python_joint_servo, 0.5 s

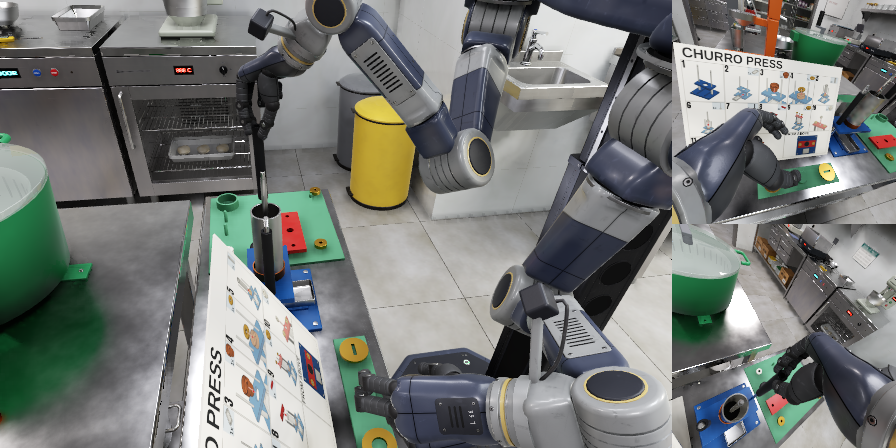R joints -55 63 39 93 -72 -99 35, 531 -97 350, 14 9 -99, 64 -77 3, 9, tips 15 31 124, 24 54 125, 6 56 125, -10 43 56, -22 41 51. L joints -1 15 62 106 49 -114 -15, 387 287 191, 7 -74 -67, -100 -9 0, 59, tips 15 -9 124, 23 -84 125, 6 -84 125, -10 -41 66, -21 -39 60. Torso joints 616. Base. Camera 532 580 643, -17 -79 -59, -98 18 4
right.servo_j([-0.960, 1.101, 0.683, 1.630, -1.251, -1.733, 0.609])
right.gripper.move(0.009)
right.move_thumb(0.015, 0.031, 0.124)
right.move_index(0.024, 0.054, 0.125)
right.move_middle(0.006, 0.056, 0.125)
right.move_ring(-0.010, 0.043, 0.056)
right.move_little(-0.022, 0.041, 0.051)
left.servo_j([-0.014, 0.268, 1.074, 1.855, 0.855, -1.991, -0.269])
left.gripper.move(0.059)
left.move_thumb(0.015, -0.009, 0.124)
left.move_index(0.023, -0.084, 0.125)
left.move_middle(0.006, -0.084, 0.125)
left.move_ring(-0.010, -0.041, 0.066)
left.move_little(-0.021, -0.039, 0.060)
torso.move(0.616)
base.move(0.000, 0.000, 0.000)

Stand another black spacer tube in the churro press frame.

right.servo_j([-1.013, 0.957, 0.758, 1.670, -1.176, -1.652, 0.689])
right.gripper.move(0.000)
right.move_thumb(0.017, 0.043, 0.121)
right.move_index(0.022, 0.047, 0.123)
right.move_middle(0.006, 0.051, 0.123)
right.move_ring(-0.010, 0.044, 0.055)
right.move_little(-0.021, 0.041, 0.051)
left.servo_j([-0.015, 0.266, 1.074, 1.854, 0.856, -1.989, -0.270])
left.move_thumb(0.015, -0.008, 0.124)
left.move_ring(-0.010, -0.041, 0.065)
